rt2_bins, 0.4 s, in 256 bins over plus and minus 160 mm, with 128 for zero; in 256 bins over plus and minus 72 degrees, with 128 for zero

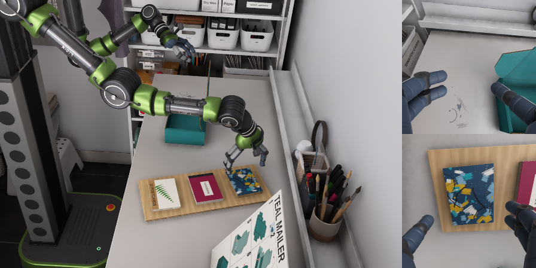R 766 -330 78, 0 0 -100, -95 -32 0, 105, tips 0 -61 145, 12 60 147, -12 61 147. L 553 208 205, 79 -4 -62, -5 -100 0, 60, tips 0 39 138, 12 -38 139, -12 -38 138. Base. Camera 608 -1318 923, 0 81 -59, 100 3 5

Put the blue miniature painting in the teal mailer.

0 125 125 100 128 128 128 42 128 128 128 128 128 128 128 128 128 128 128 128 128 128 128 134 128 128 128 128 128 128 128 128 128 128 128 128
